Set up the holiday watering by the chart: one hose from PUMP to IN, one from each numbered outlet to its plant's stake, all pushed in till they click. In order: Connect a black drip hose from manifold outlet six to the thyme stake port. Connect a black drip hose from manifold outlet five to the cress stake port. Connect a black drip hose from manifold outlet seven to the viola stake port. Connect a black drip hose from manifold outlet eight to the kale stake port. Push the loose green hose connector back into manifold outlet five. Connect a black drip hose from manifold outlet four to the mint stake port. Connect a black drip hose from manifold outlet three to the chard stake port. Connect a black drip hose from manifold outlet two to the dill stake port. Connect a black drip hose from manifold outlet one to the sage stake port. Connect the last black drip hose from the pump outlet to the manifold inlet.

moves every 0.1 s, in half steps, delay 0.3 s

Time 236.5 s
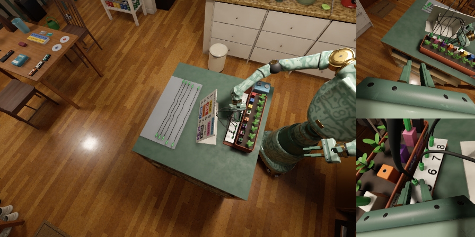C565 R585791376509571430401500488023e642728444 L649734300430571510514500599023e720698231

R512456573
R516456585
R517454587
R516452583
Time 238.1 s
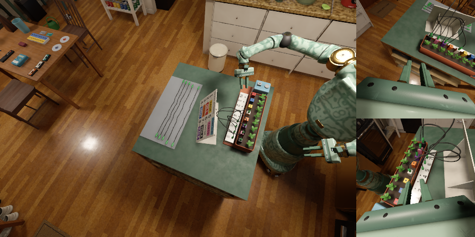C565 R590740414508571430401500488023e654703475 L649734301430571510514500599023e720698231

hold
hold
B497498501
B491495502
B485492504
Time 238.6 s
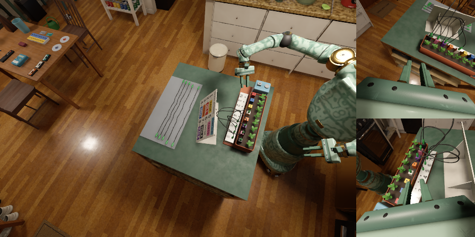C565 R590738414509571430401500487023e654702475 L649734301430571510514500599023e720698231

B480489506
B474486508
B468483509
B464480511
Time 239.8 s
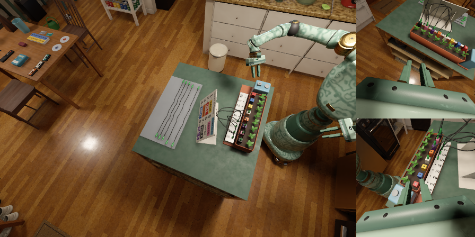C565 R614738436514571431402500480023e672702500 L681734327429571505506500600023e755698261

B458476512
B461478512
B465481511
B470483509
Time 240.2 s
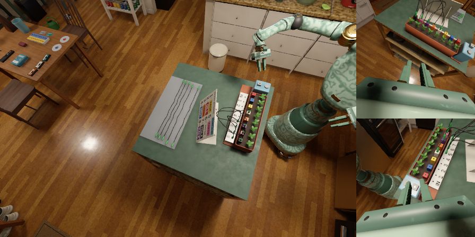C565 R626738449517571431403500476023e681702514 L697734342429571502503500600023e774698279

B475486507
B480490505
B487493504
B493496502
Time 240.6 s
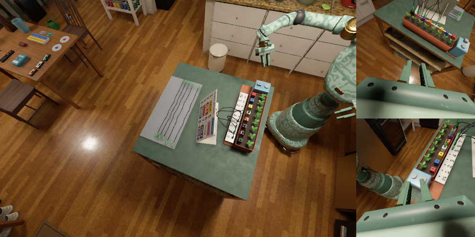C565 R634738458519571432404500473023e687702526 L709734354429570500500500600023e788698293

B498498502
B499496504
B498491508
B497487513
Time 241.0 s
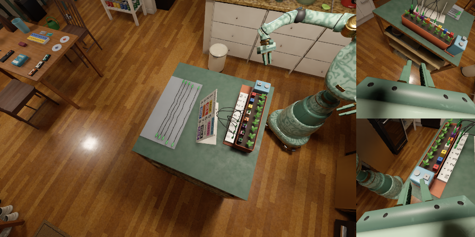C565 R636738461519571432404500472023e690702530 L712734358429571499499500600023e793698299

B496483517
B495479521
B495474525
B494470529
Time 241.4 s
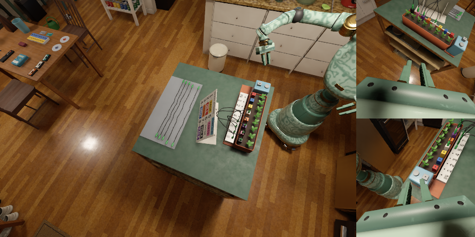C565 R634738460521571433405500469023e687702531 L713734359429571497496500600023e796698303

B493467532
B492464535
B492460539
B491458541
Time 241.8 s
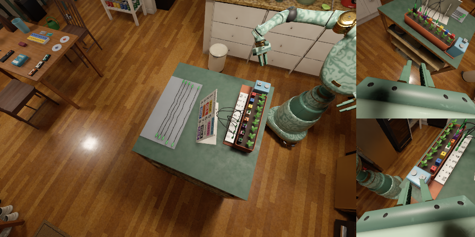C565 R629739459527571434407500462023e677702534 L715734365430571492488500599023e802698314

B491456543
B491454545
B490452547
B490451548
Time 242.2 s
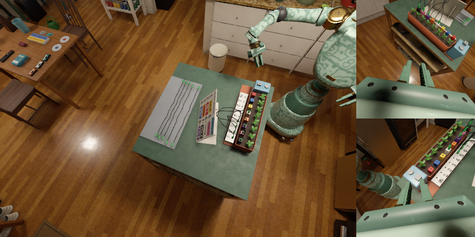C565 R623738458533571437412500453023e661702537 L718734372431571485478500598023e810698332

B490450548
B490450548
B490450548
B490451548
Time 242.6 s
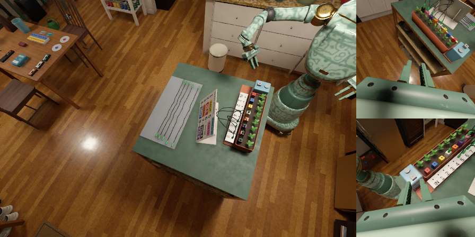C565 R613738454542571443420500440023e641702538 L720734384434571474463500593023e816698355

B490452547
B491453546
B491455544
B491457542
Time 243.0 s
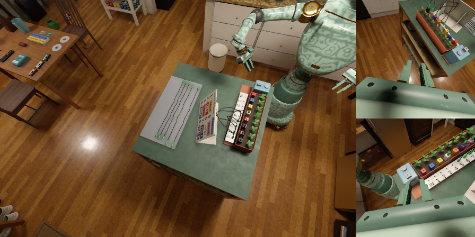C565 R605739449550571450429500429023e621702537 L721734395438571465451500587023e820698380

B492460539
B492462536
B493466533
B493469530
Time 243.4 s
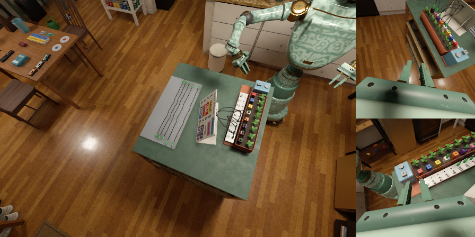C565 R598739444555571456438500422023e602702532 L720734404443571458441500581023e820698404

B494473527
B495477523
B496481518
B496485514
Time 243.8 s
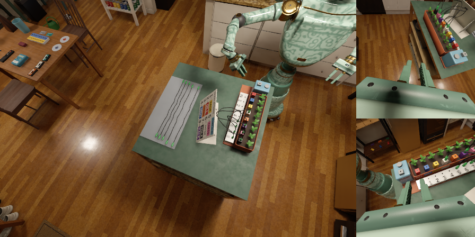C565 R593739439560571462447500416023e588702528 L718734412448571452433500574023e818698421

B497490510
B499495506
B500497502
B500493499
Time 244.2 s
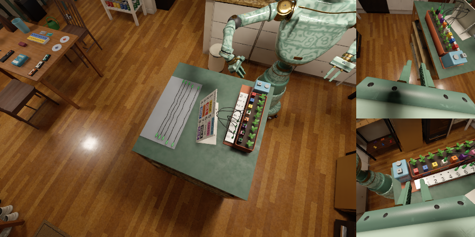C565 R591739437562571465451500413023e581702524 L717734416450571450429500570023e816698431

B500486498
B500478497
B500471496
B501464495
